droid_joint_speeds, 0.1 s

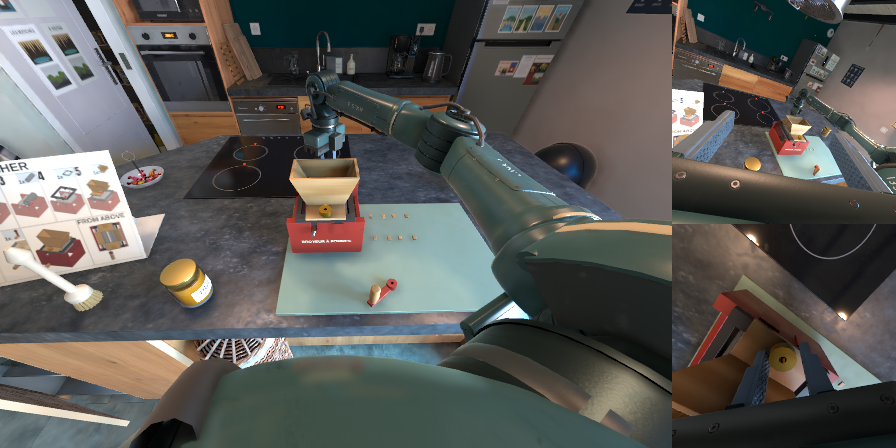R joints 88 30 -80 51 -98 97 -3, 616 -280 157, 0 -1 -100, 40 -91 1, 35. L joints 20 62 47 105 -53 86 -8, 342 390 476, 58 -81 -7, -78 -58 22, 110. Torso joints 491. Base. Head -28 44. Camera 102 -39 493, 63 -34 -70, -47 -88 0

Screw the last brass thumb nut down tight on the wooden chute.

[-0.02, 0.07, 0.03, 0.07, 0.03, -0.07, -0.51, 0.84, 0.00, 0.00, 0.00, 0.01, 0.00, -0.01, 0.01, 0.00, 0.000, 0.000, 0.000, 0.00, 0.00, 0.00]
